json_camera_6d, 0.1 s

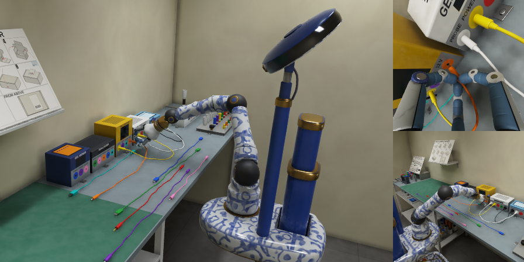R -307 60 1966, -75 53 40, 60 80 7, 5, tips 0 -11 132, 9 4 132, -10 4 132. Base. Camera 1573, 8 -94 -33
{"arm": {"position": [-0.307, 0.060, 1.966], "rotation": [0.286, -0.295, 0.912, 0.600, 0.797, 0.070], "gripper": 0.005, "thumb": [0.000, -0.011, 0.132], "index": [0.009, 0.004, 0.132], "middle": [-0.010, 0.004, 0.132]}, "base": [0.000, 0.000, 0.000]}

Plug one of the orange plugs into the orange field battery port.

{"arm": {"position": [-0.310, 0.059, 1.968], "rotation": [0.285, -0.291, 0.913, 0.593, 0.802, 0.071], "gripper": 0.000, "thumb": [0.000, -0.011, 0.132], "index": [0.006, 0.004, 0.130], "middle": [-0.007, 0.004, 0.131]}, "base": [0.000, 0.000, 0.000]}
